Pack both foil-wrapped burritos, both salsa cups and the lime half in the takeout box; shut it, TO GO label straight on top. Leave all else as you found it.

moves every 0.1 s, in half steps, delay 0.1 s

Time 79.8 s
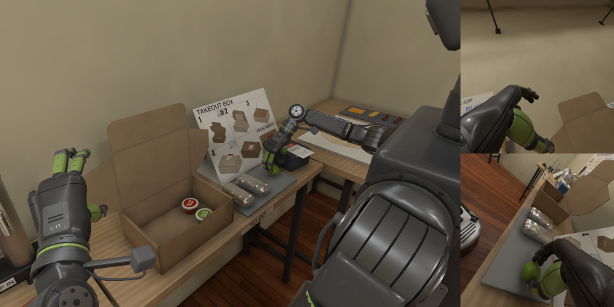C529 R543639475495600501420497440034t515521624i524570626m507570625r490540563l479539557e625599453 L439572348485535593531591471089t515505624i524401625m506401625r490460566l479461560e504629287

R450438437l501500498
R443442430i499494498r500500497l500500498
R441444426m499494498l500500498
R440446425
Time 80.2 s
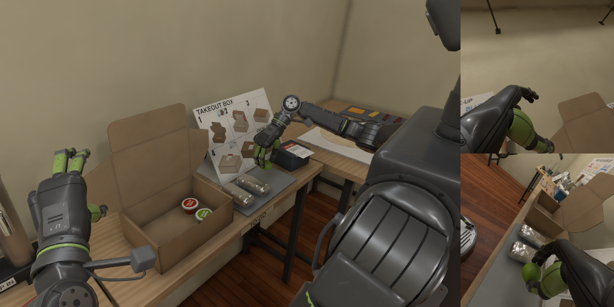C529 R531626461495600501420497440033t515521625i523568625m507569625r490540560l479539554e618598454 L438572348485535593531591471089t515505624i524401625m506401625r490460566l479461560e504629287

R439454423i500495499r500501497l500501498
R438464421500498500500
R434476419
R434488419501496502500r499501499l500501499
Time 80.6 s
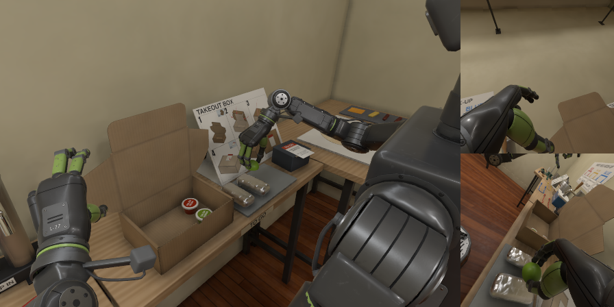C529 R516618443496600501421497439033t515521625i524568625m506569625r490541557l479540552e604598452 L438572348485535593531591471089t515505624i524401625m506401625r490460566l479461560e504629287

R433494417
R432496416498498501500
R433498415498498501500r500502499l500501499
R434498416501496502500
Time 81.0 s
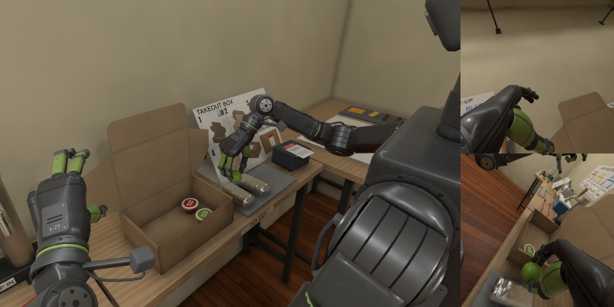C529 R500617424496600500422497437033t515521625i524568625m506569625r490542557l478541552e589598446 L438572348485535593531591471089t515505624i524401625m506401625r490460566l479461560e504629287

R434500419501496502500
R433500417
R434504419498498501500
R434508419
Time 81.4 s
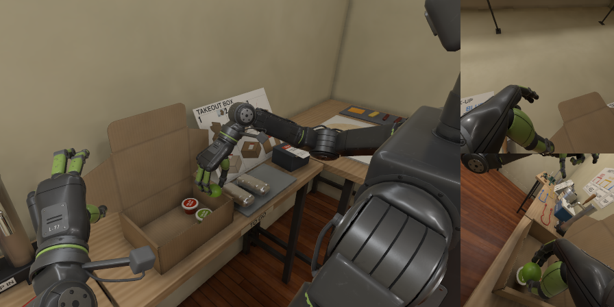C529 R485618406496600500424497435033t515521625i524568625m506569625r490543556l478542551e573597437 L438572348485535593531591471089t515505624i524401625m506401625r490460566l479461560e504629287

R433510417
R436510420e440474451
R451508434e452466466
R465506456e466470477
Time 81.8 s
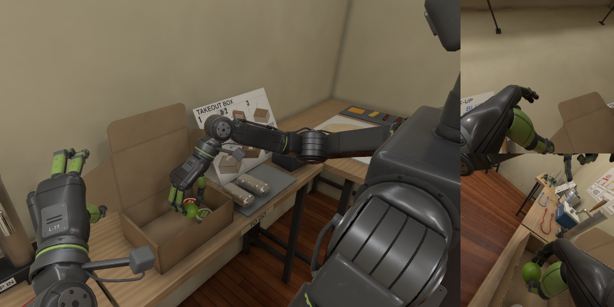C529 R471621389496600500424497435033t515521625i524568625m506569625r490543556l478542551e560592427 L438572348485535593531591471089t515505624i524401625m506401625r490460566l479461560e504629287

R484502479e482484488
R498498494
hold
hold
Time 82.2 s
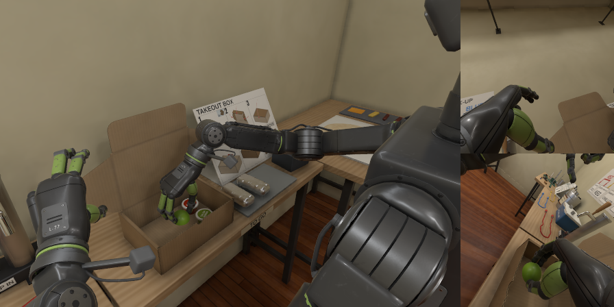C529 R468622386495600500424496435033t515521625i524568625m506569625r490543556l478542551e558590425 L438572348485535593531591471089t515505624i524401625m506401625r490460566l479461560e504629287

hold
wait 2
R504498502
hold
hold
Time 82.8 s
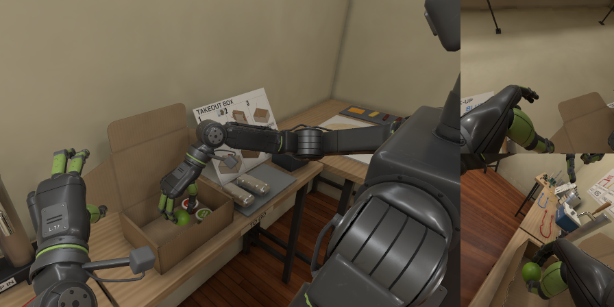C529 R468622386495600500424496435033t515521625i524568625m506569625r490543556l478542551e558590425 L438572348485535593531591471089t515505624i524401625m506401625r490460566l479461560e504629287

hold
R501504502
R500518500e498496501
R500540500t500512497e500496504
R501558502e503500505
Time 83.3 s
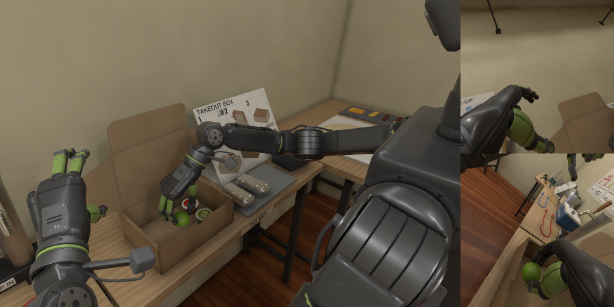C529 R468625386495600500424496435033t515521625i524568625m506569625r490543556l478542551e558590426 L438572348485535593531591471089t515505624i524401625m506401625r490460566l479461560e504629287

R500572500e501502502
R502578499e501506497
R503564501e497504495
R504546500e495500496
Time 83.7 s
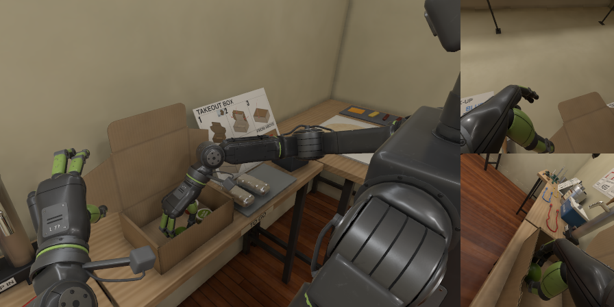C529 R468641386495600500424497435033t515521624i524568625m506569625r490543556l478542551e559591426 L438572348485535593531591471089t515505624i524401625m506401625r490460566l479461560e504629287

R504530500e495500496
R503518501e494500494
R502506499
hold
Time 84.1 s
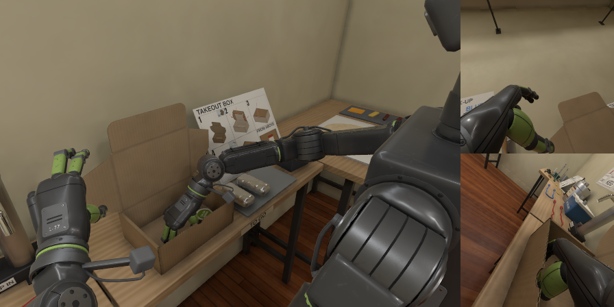C529 R468647387495600500424496435033t515520624i524568625m506569625r490543556l478542551e559591426 L438572348485535593531591471089t515505624i524401625m506401625r490460566l479461560e504629287

hold
Rt500509499i499496499m500496499
R504500500t500503500i500499500m500499500
Rt500499500i500501500m500501500
R503498501t500497500i500504500m500503500
R503484501t500495500i500505500m500505500
